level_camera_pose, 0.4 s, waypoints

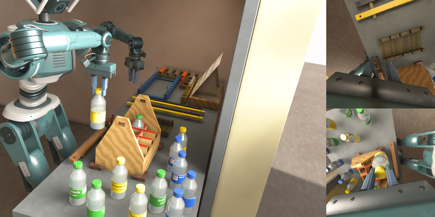R -201 431 1088, -1 100 0, -96 -1 28, 29. L -105 533 1580, 0 100 0, 72 0 -70, 32. Base. Camera 1539, 5 40 92, 99 -12 0
R450608522499600500404499528029 L474633645500600500572500430032 B500500500

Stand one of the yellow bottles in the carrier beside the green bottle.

R464612555500600500409500541023
